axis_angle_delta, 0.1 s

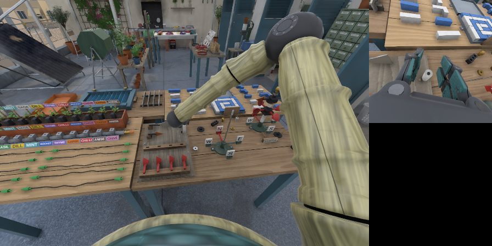R 805 9 112, 75 -17 -64, -23 -97 -1, 44. Base. Camera 134 0 677, 75 0 -66, 1 -100 0

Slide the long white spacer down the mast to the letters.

position: -0.1 -0.1 -0.8
base: 0.0 0.0 0.0
